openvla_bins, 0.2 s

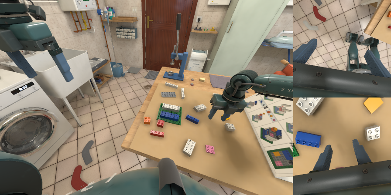R 335 95 512, 0 74 67, 98 13 -14, 47. L -275 -64 303, 0 75 66, 99 11 -12, 110. Base. Camera 488, 0 -75 -66

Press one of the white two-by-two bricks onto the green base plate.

163 135 124 128 125 123 110 128 128 128 128 128 128 255 128 128 128
